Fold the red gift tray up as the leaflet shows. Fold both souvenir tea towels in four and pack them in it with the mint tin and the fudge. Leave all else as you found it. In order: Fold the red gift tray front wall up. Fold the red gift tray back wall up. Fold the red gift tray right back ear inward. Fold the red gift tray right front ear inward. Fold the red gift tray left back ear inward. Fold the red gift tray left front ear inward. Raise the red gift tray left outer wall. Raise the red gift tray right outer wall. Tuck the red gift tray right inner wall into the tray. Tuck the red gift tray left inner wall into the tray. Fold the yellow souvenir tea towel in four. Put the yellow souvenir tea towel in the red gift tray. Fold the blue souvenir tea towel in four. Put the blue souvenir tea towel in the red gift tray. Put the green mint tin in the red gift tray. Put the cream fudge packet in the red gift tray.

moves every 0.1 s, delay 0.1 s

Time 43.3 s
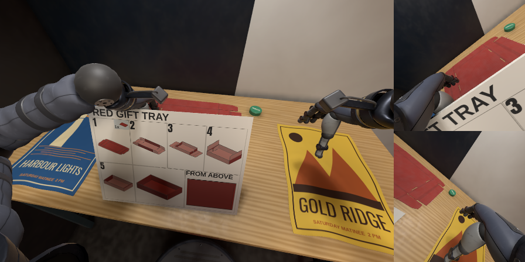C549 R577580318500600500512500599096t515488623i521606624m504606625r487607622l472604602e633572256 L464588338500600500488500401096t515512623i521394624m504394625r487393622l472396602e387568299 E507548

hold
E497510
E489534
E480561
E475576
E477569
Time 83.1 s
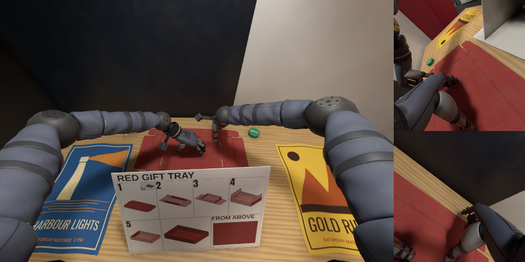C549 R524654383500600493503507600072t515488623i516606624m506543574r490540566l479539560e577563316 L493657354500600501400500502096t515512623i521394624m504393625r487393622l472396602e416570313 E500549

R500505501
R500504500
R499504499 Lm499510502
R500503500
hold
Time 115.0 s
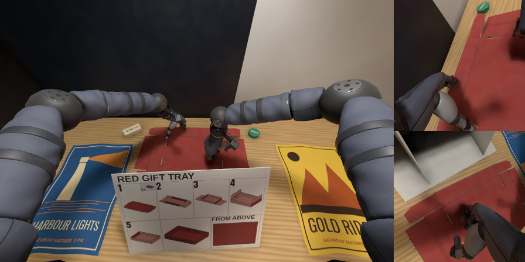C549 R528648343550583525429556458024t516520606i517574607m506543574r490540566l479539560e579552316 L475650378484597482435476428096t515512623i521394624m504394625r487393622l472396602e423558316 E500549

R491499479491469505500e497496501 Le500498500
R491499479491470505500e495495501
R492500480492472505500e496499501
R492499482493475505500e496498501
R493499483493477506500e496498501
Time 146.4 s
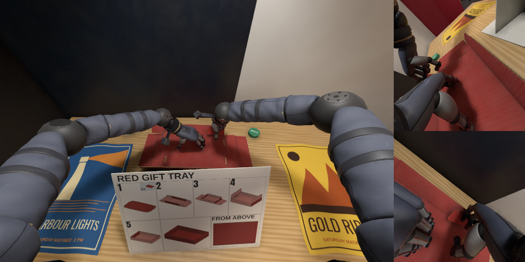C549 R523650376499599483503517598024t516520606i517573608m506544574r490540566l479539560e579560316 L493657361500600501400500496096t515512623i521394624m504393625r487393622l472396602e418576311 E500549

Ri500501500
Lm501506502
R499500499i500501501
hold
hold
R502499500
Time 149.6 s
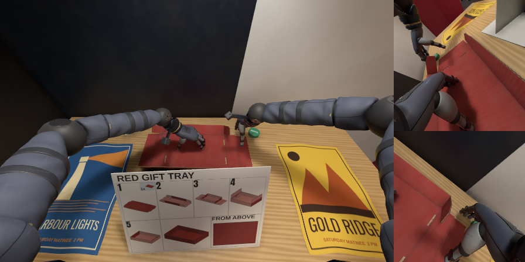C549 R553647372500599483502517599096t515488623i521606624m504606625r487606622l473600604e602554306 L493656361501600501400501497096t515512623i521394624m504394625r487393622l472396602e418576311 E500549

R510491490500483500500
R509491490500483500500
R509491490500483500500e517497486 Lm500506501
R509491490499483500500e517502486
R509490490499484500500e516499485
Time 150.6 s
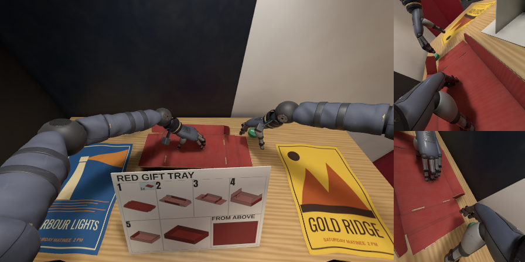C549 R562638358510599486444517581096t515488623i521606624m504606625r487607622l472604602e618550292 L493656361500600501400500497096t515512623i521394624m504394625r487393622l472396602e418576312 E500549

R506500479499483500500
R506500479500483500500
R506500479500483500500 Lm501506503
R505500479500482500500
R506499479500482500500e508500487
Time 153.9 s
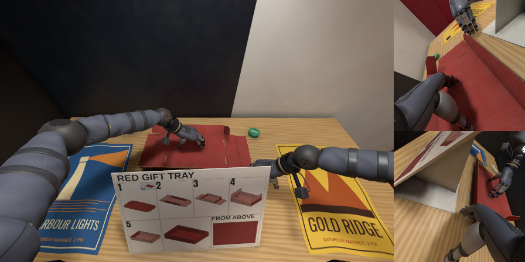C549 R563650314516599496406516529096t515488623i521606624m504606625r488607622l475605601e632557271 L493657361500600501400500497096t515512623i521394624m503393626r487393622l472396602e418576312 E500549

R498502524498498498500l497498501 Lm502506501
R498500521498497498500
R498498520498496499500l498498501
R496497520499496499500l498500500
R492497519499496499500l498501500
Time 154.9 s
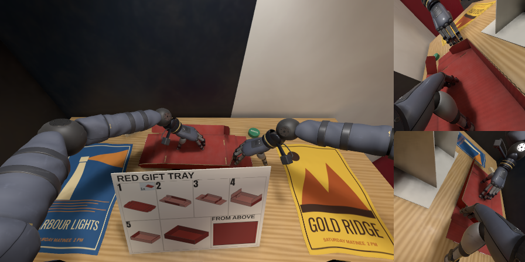C549 R557648336517599497403517515096t515488623i521606624m504606625r488607622l471604602e622559287 L493657361500600501400500497096t515512623i521394624m504394625r487393622l472396602e418576312 E500549

R485498515500493500500
R484499513500493500500m499501500 Lm502505502
R484500510500493500500
R484500508500493500500e486499514
R484501507500493500500m500501500
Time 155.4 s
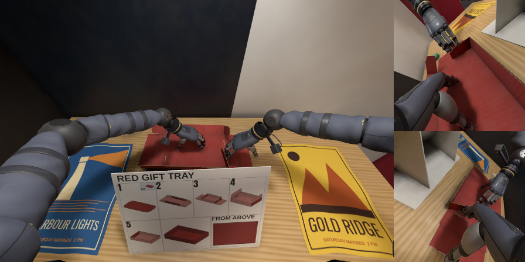C549 R549647343517599499401517503096t515488623i521606624m504606625r487607622l472604602e615561295 L493657361500600501400500497096t515512623i521394624m504394625r487393622l472396602e418576311 E500549

R479502505500491500500
R475504502500488500500 Lm501505502
R477505498500488500500
R482505495500490500500i499501500
R490504496
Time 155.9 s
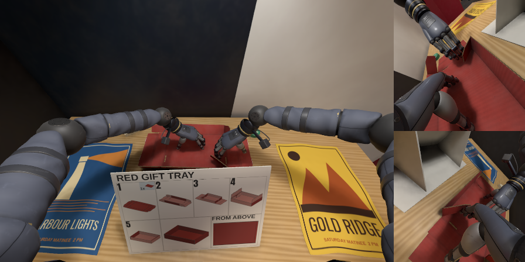C549 R537647344517599503403517483096t515488623i521605624m504607625r487607622l472604602e605563303 L493656361500600501400500496096t515512623i521394624m504393625r487393622l472396602e418576311 E500549

hold
R500500500500500500500 Lm500506502
hold
hold
Ri501502499
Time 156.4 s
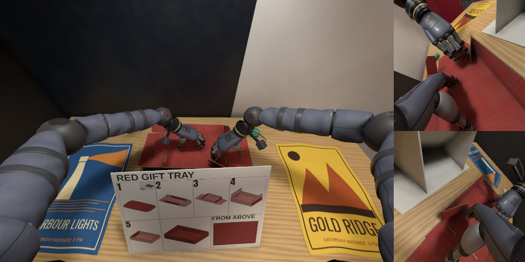C549 R535648343517598503404517480096t515488623i520605624m504607625r487607622l472604602e604563304 L493656361500600501400500497096t515512623i521394624m504394625r487393622l472396602e418576312 E500549

hold
hold
Ri501504499
Ri501505498
R500501501i501506498
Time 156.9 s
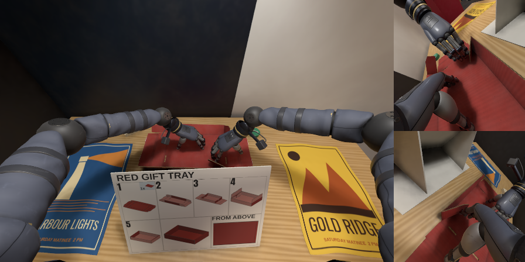C549 R535648343517598503404517480096t515488623i521603625m504607625r487607622l472604602e604563304 L493656361500600501400500497096t515512623i521394624m504394625r487393622l472396602e418576312 E500549

hold
hold
hold
hold
R500500513500504501500
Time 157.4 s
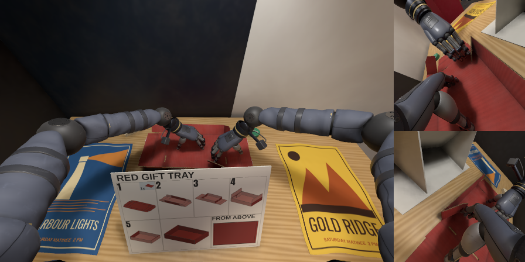C549 R535648343517598503404517480096t515488623i521608623m504607625r487607622l472604602e604563304 L493656361500600501400500497096t515512623i521394624m504394625r487393622l472396602e418576312 E500549

R500499524500509501500
R500498529500511502500i500498501e491499506
R500498529500511502500e490501506 Lm501505502
R500498529500511501500e490503505
R500499526500510501500e490502506 L497506498
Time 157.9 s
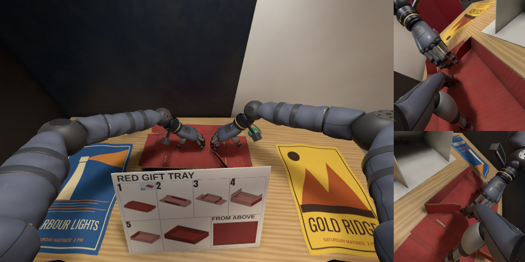C549 R535648355515599500401515496096t515487623i522607624m504607625r487607622l472604602e601565306 L493657361500600501400500497096t515512623i521394624m504393625r487393622l472396602e418576311 E500549

R497499517500506502500e493502504 L490496499499498504500
R494500507500502502500 L482484500499495505500
R491500501501500502500 L479474502499493504500m501503500
R490500499501500502500 L479471502499492503500m500497499
R486501499500500503500 L478479506499489503500m499496498e483477496
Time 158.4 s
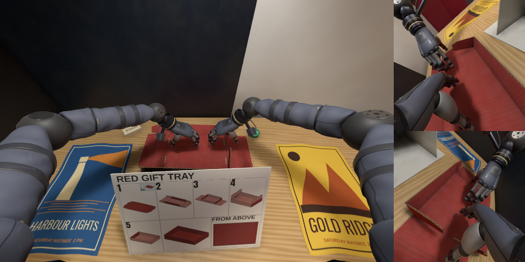C549 R532647361511599500401511504096t515488623i522606624m504607625r487607622l472604602e597566307 L486649360496600500401496489096t515512623i521394624m505398627r487393622l472396602e413570310 E500549

R481503500500501503500 L477489511499485502500m499496499e488482497
R479504501 L476494513499484502500
R478504501501501502500 L476494513499484502500
R478505501 L476494512499484502500
R478503501500501502500 L476492513499484502500
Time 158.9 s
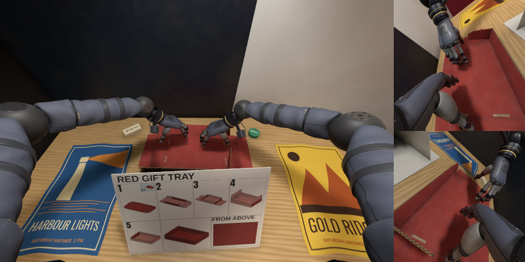C549 R522650361507600500400507505096t515488623i522606624m504607625r487607622l472604602e592569309 L473644366493600496408492462096t515512623i521394624m504394626r487393622l472396602e405561308 E500549

R479504500500501502500 L476493513499484503500
R479504500500501502500 L476493514499484503500
R479504501500501502500 L476494513499484502500e496484498
R480504501501501502500e488502504 L476495512499484502500
R487506500 L480497513499483502500
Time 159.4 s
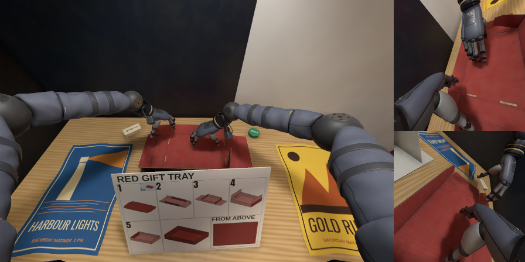C549 R510651362504600499400504507096t515488623i522606624m504607625r487607622l472604602e585572312 L460640373490599491424487436096t515512623i521394624m504394626r487393622l472396602e402554307 E500549

R496507500500500501500 L484501513499482501500
R500509500 L486504513499482501500
R501509500 L485504513499483501500e502503502
R501509500 L485504513499483501500e502504501
R500508500 L484505513499482501500e503505502
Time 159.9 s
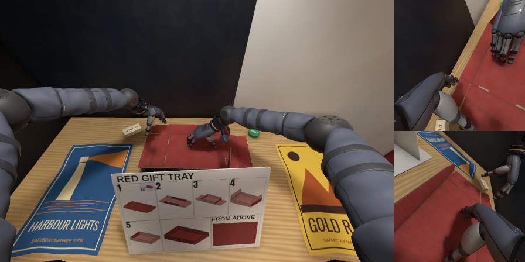C549 R507656362502600500400502507096t515488623i522606624m504607625r487607622l472604602e581575312 L450641380492599486449484416096t515512623i521394624m504394626r487393622l472396602e403552308 E500549

R500508500 L485504513500482501500e503505502
R501510499 L487505512500483501500
R501511499 L492514508499490500500
L497523504499497500500
L499528502
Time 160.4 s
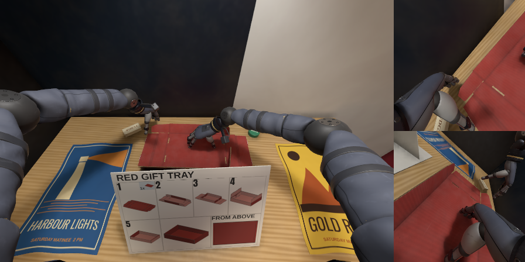C549 R507656363500600501400500508096t515488623i522606624m504606624r487607622l472604602e581576312 L444644386495598483473482405096t515512623i521394624m504394626r487393622l472396602e405554310 E500549

L500525502
L500516501
L499506501
Rm499502502
hold
L500501501
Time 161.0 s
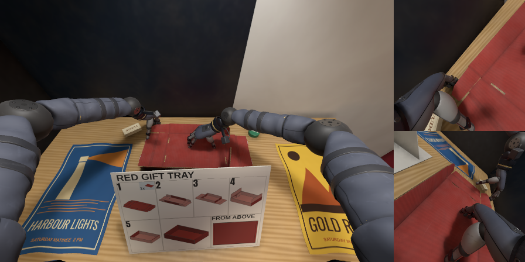C549 R507656363499600501400499508096t515488623i522606624m504606625r487607622l472604602e582577312 L444653386495598483472482405096t515512623i521394624m504394626r487393622l472396602e407561310 E500549

hold
hold
Rm499503501
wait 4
L499501493
Rm498504501 L499499483e484495492
L499494477
L501492474
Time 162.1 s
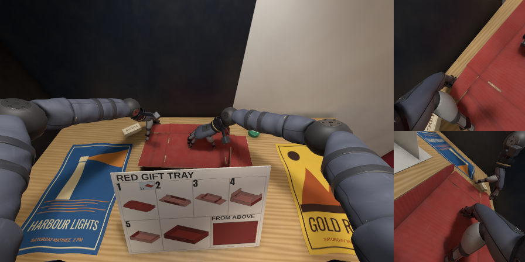C549 R507656363499600501400499507096t515488623i522606624m505606625r487607622l472604602e582577312 L444652383495599484473483405096t515512623i521392623m504394626r487393622l472396602e404559309 E500549

L505490475i501504501
L509488478i501504501e486491491
L514487482e490496493
L518487486i500502501
L522489490500500500500i500500501
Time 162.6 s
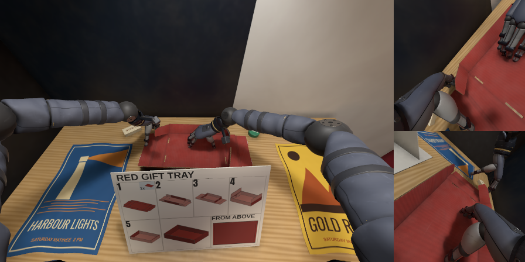C549 R507656363499600501400499507096t515488623i522606624m504606626r487607622l472604602e582577312 L448645370495599484473483405096t515512623i521395624m504394626r487393622l472396602e396554304 E500549

L525492494
Rm498505500 L527496498
L528498503
L528501507i500498499
L526505509i500497499
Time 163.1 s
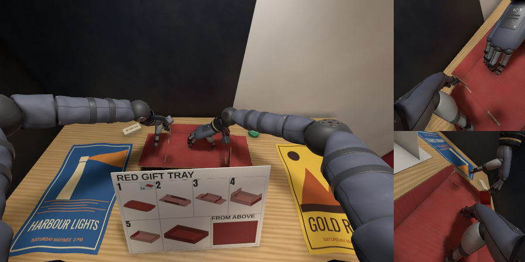C549 R507656363499600501400499507096t515488623i522606624m504606626r487607622l472604602e582577312 L462641367495599484473483405096t515512623i521398625m504394626r487393622l472396602e401553307 E500549

L521509510i501495498e521504511
L516510510i501494498
L512511508i501495498
L508511506i501495498
Rm499504500
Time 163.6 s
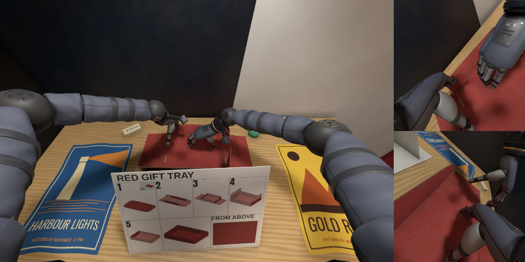C549 R507657363499600501400499507096t515488623i522606624m504606625r487607622l472604602e581577312 L473645370495598483473483405096t515512623i521395625m504394626r487393622l472396602e411556313 E500549

L500503503i500496498
Li500495498
hold
hold
hold
